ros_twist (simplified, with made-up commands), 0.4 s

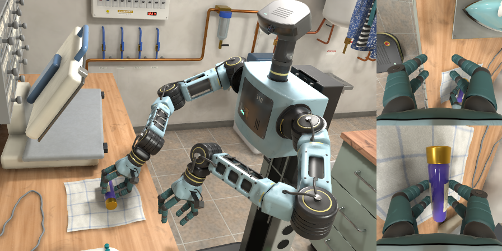R 596 -14 45, 59 -1 -81, 81 -1 59, 30, tips 19 -23 130, 19 23 131, -19 23 131, -19 -23 131. L 447 207 105, 35 0 -94, 94 0 35, 44, tips 19 30 131, 19 -30 131, -19 -30 131, -19 30 131. Base. Camera 733 912 845, -34 -80 -49, -94 33 11

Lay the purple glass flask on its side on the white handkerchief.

right_twist: {linear: {x: -0.033, y: 0.000, z: -0.039}, angular: {x: -0.01, y: -0.02, z: -0.01}}
right_gripper: {position: 0.015}
right_thumb: {thumb_x: 0.000, thumb_y: 0.000, thumb_z: 0.000}
right_index: {index_x: 0.000, index_y: 0.000, index_z: 0.000}
right_middle: {middle_x: 0.000, middle_y: 0.000, middle_z: 0.000}
right_ring: {ring_x: 0.000, ring_y: 0.000, ring_z: 0.000}
left_twist: {linear: {x: 0.000, y: 0.000, z: 0.000}, angular: {x: 0.00, y: 0.00, z: 0.00}}
left_gripper: {position: 0.044}
left_thumb: {thumb_x: 0.000, thumb_y: 0.000, thumb_z: 0.000}
left_index: {index_x: 0.000, index_y: 0.000, index_z: 0.000}
left_middle: {middle_x: 0.000, middle_y: 0.000, middle_z: 0.000}
left_ring: {ring_x: 0.000, ring_y: 0.000, ring_z: 0.000}
cmd_vel: {linear: {x: 0.000, y: 0.000}, angular: {z: 0.000}}
